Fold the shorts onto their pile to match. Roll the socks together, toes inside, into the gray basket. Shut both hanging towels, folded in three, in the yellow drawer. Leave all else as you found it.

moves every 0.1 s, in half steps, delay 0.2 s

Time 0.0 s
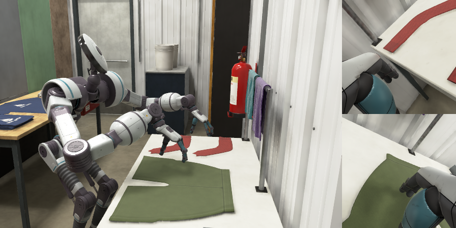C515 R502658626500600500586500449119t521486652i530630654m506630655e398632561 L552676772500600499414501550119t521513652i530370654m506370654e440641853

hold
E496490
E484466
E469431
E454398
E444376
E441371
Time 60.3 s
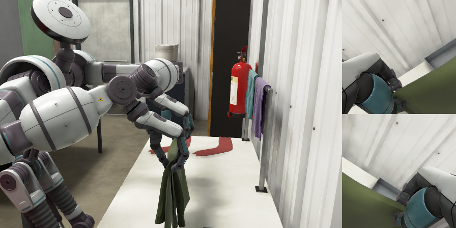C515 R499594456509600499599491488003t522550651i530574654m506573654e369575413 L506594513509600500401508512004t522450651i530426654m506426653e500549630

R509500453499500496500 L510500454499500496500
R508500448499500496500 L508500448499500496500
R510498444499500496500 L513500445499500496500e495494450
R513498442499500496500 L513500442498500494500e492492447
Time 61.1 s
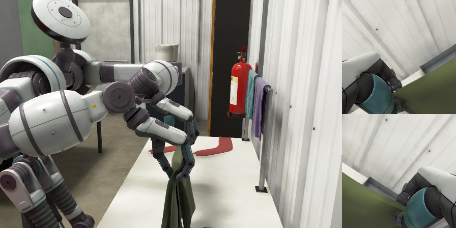C515 R503594439513599499598487488003t522550651i530574654m506573654e364574413 L510594497513599499402513512004t522450651i530426654m506426653e498548614

R515506438499502491500 L515508438497500492500e487500446
R514512444499500491500 L516512445499500491500
R512518450499500491500 L513518452498500490500
R512522458497500492500 L512522458497500492500
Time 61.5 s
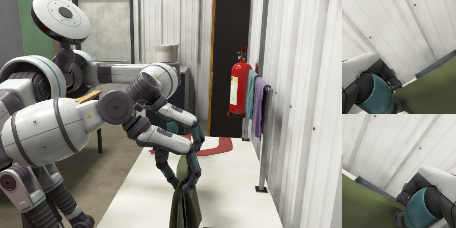C515 R507595426517598498598483487003t522550651i530574654m506573654e363578413 L514595483517599498402517512004t522450651i530426654m506426653e495548602

R509526464497500492500 L511526463497500492500
R510520469498500494500 L509522472
R505514482 L503516483499500496500
hold
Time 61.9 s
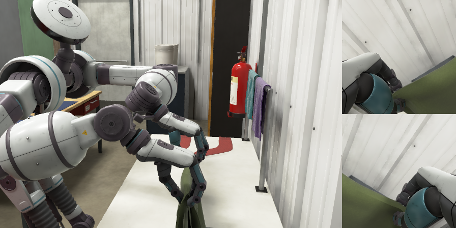C515 R509599416523597497597477488003t522550651i530574654m506573654e362584415 L517599474522598498403522512004t522450651i530426654m506426653e493551594

hold
R499498503 L498498501
hold
hold
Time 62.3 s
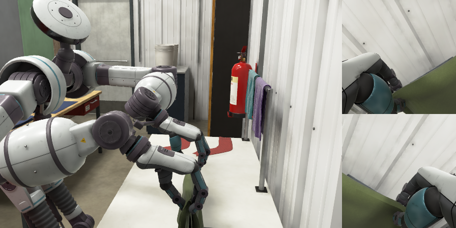C515 R510601414524597497596476488003t522550651i530574654m506573654e362586415 L517601471524597497404524512004t522450651i530426654m506426653e492552592

L500500500
L501502502
R501498502
L501500502
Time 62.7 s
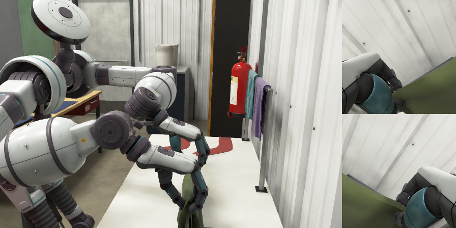C515 R510601414524597497596476488003t522550651i530574654m506573654e362586415 L517601471524597497404524512004t522450651i530426654m506426653e492552592

hold
hold
hold
R499498498e503514505
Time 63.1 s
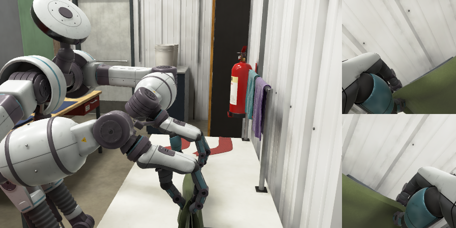C515 R510601414524597497596476488003t522550651i530574654m506573654e362585415 L517602471524597497404524512004t522450651i530426654m506426653e492552592

Re512544514
Re526570523
R500502500500500500500e532582529
Re536580534
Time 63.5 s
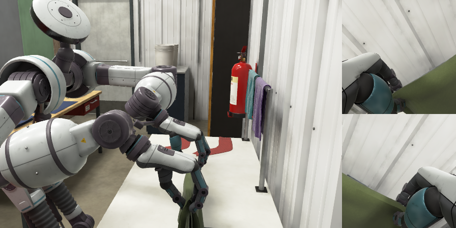C515 R510601414524597497596476488003t522550651i530574654m506573654e363589417 L517601471524597497404524512004t522450651i530426654m506426653e492552592

Re540576536
Re543572538
Re546570541
Re549566542
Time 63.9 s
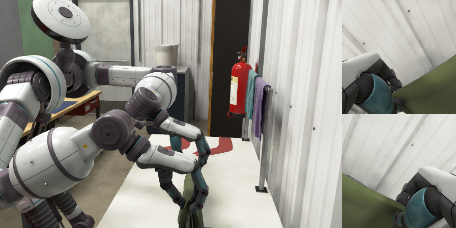C515 R510601414524597497596476488003t522550651i530574654m506573654e370605423 L517601471524597497404524512004t522450651i530426654m506426653e492552592

Re551560545
Re552558547
R499498498e556552549
Re557550551
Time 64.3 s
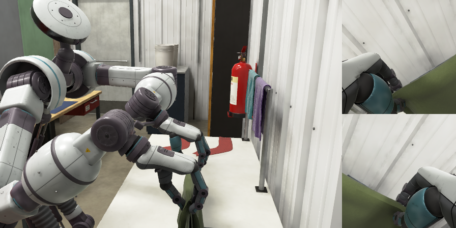C515 R510601414524597497596476488003t522550651i530574654m506573654e380619432 L517602471524597497404524512004t522450651i530426654m506426653e492552592

Re560544551
Re561538553
R500498500498502501500e562534554
Re564530553
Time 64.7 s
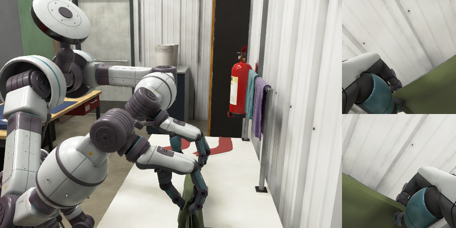C515 R510601414524597498596475488003t522550651i530574654m506573654e391629442 L517602471524597497404524512004t522450651i530426654m506426653e492552592

Re564526553
R500500500e565522555
Re555514547
hold
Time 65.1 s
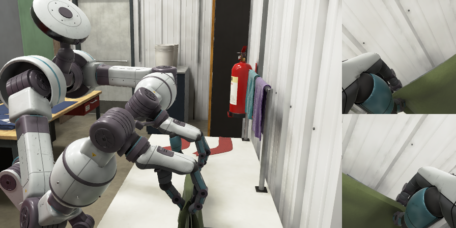C515 R510601414524597497596476488003t522550651i530574654m506573654e404636453 L517602471524597497404524512004t522450651i530426654m506426653e492552592

hold
hold
hold
hold
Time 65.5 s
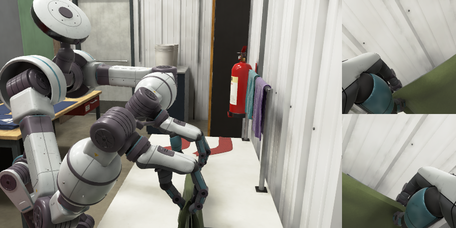C515 R510601414524597497596476488003t522550651i530574654m506573654e411638459 L517602471524597497404524512004t522450651i530426654m506426653e492552592

hold
hold
hold
hold
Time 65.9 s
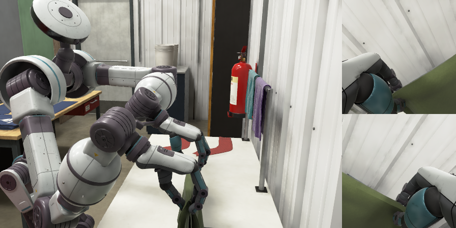C515 R510601414524597497596476488003t522550651i530574654m506573654e411638459 L517602471524597497404524512004t522450651i530426654m506426653e492552592

hold
hold
hold
hold
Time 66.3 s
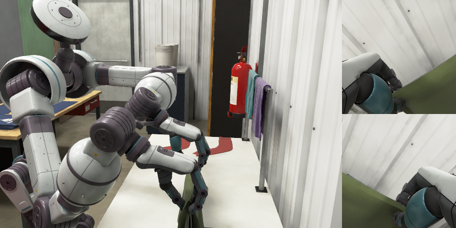C515 R510601414524597497596476488003t522550651i530574654m506573654e411638459 L517602471524597497404524512004t522450651i530426654m506426653e492552592

hold
hold
hold
R500510500 L500510500
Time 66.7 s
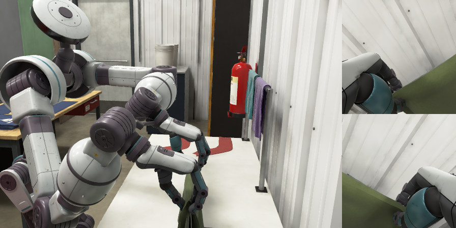C515 R510601414524597497596476488003t522550651i530574654m506573654e411638459 L517602471524597497404524512004t522450651i530426654m506426653e492552592

R500522500501500497500 L498522501499500498500
R497530499 L497530499e500510500
R497528499 L497528499501500497500
R497528499 L497526499501500497500
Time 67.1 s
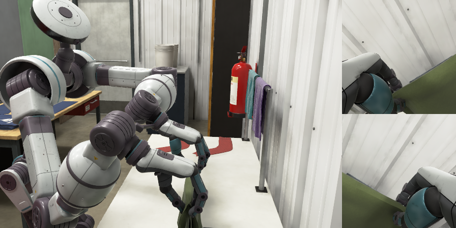C515 R510604414525597497596475488003t522550651i530574654m506573654e410639460 L517605471524597497404524512004t522450651i530426654m506426653e492553592

R496530501499500498500 L496530501e499538503
R494530502 L494532502499502498500e499552506
R490530502 L490534502e499548506
R482530503501500497500 L483530504501504497500
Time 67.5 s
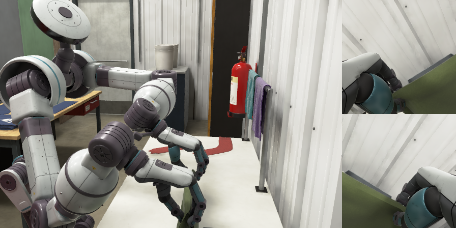C515 R509610414526597497596474488003t522550651i530574654m506573654e407642462 L517610471525597497404525512003t522450651i530426654m506426653e492557592

R475534503 L476534504501504497500
R469534504e471526525 L469532504e496538505
R466532504499500498500e471526525 L465534505499504498500e493556505
R465532505 L463532503499504498500e493550505
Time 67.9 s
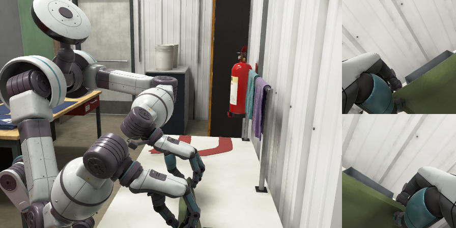C515 R506617415527596497595473488003t522550651i530574654m506573654e402647466 L513617472527596496405527514003t522450651i530426654m506426653e492564593

R462532505501500497500 L462532505501504497500e495532503
R459528504501500497500 L457528505499502496500
R453532506501500497500 L453532506499504496500e493540500
R453528506498500497500 L451532507e488556501
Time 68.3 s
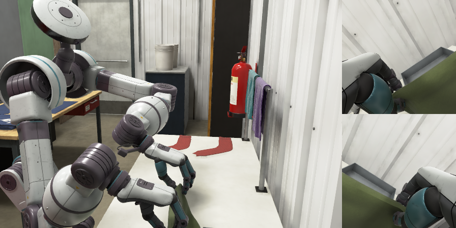C515 R498623416529596497595471488003t522551651i530574654m506573654e396652471 L506623473528596495406529517003t522450651i530426654m506426653e490573593

R453530506 L453530506501504497500e486554500
R456530506501500497500 L453530506e483552500
R453532506i499478491 L453532506501502497500e480558499
R455534505 L453534506e482556498
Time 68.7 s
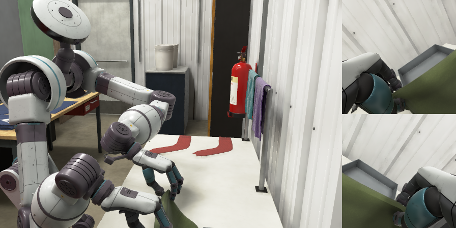C515 R489629417531595495594469488003t522551651i530574654m506573654e387657477 L496630474530595494407531519003t523450651i530426654m506426653e488583594

R456530504499498498500 L455532505501502497500e480554499
R457530505 L457532505501502497500e477560502
R459530507501500497500 L457530505499502498500e471568503
R460530506 L460528506499502498500e469570504
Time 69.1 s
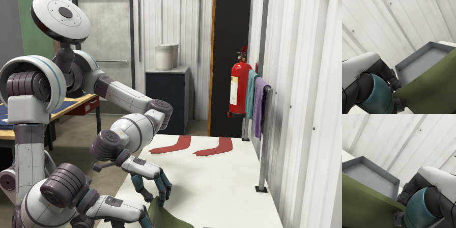C515 R480636418532595496594467488003t522551651i529574654m506573654e379661483 L487636475532595494407532520003t523450651i530426654m506426653e485594593

R462526505 L462526505501502497500e466566504
R463526503500500500500 L463528503501502497500e466562504
R466524504 L466524504e472548502
R468524503 L467524506499502498500e472546505
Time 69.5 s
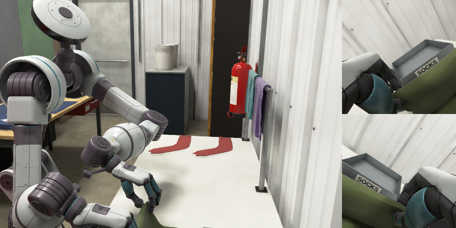C515 R472641419533594496593466488003t522551651i529574654m506573654e371664489 L479642476533594493408533521003t523450651i530426654m506426653e478607594

R469522504 L469520504e470548506
R472518505 L471520503500504500500e472540505
R473518504 L471520503e473540504
R474516501 L473516504e475536505
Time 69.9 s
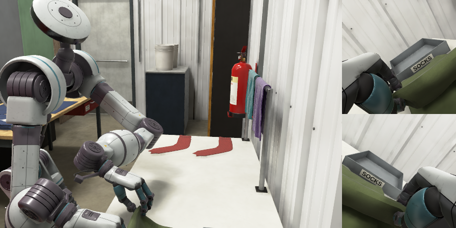C515 R465646420534594496593466488003t521551651i529574654m506573654e366666493 L473646477533594492409534522003t523450651i530426654m506426653e472617595

R475518503 L475518503500502500500e472538505
R478514503 L478514503e475532505
R478514503 L478514503500502500500e477530506
L485508503e486518505
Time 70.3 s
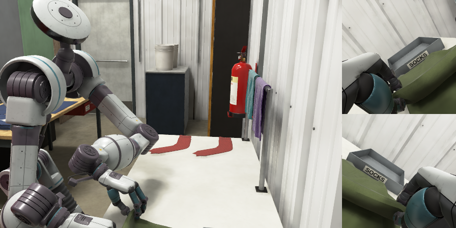C515 R460650421534594496593466488003t521551651i529574654m506573654e361667497 L468650477533594491409534524003t523450651i530426654m506426653e467625596

R493504500
R500500500
hold
hold
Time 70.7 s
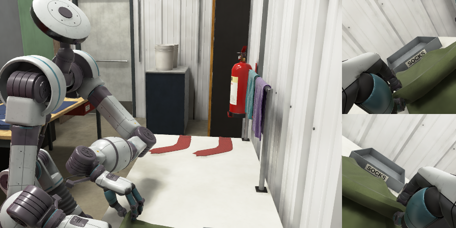C515 R458651421534594496593466488003t522551651i529574654m506573654e359667498 L465651478533594491409534524003t523450651i530426654m506426653e464629596

hold
hold
L498500501
R498500501
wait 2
R500498500
hold
